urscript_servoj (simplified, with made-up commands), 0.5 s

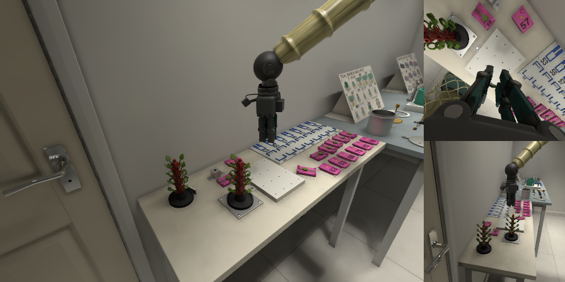R joints 126 12 34 91 -43 -56 21, 793 -52 187, -5 -3 -100, 39 -92 0, 17. Torso joints 660. Camera 400 473 506, 72 -52 -46, -61 -79 -7
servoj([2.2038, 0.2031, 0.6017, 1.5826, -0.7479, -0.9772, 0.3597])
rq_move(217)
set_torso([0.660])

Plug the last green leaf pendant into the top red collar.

servoj([2.2490, 0.1102, 0.5017, 1.5215, -0.3473, -0.9758, 1.1545])
rq_move(255)
set_torso([0.659])
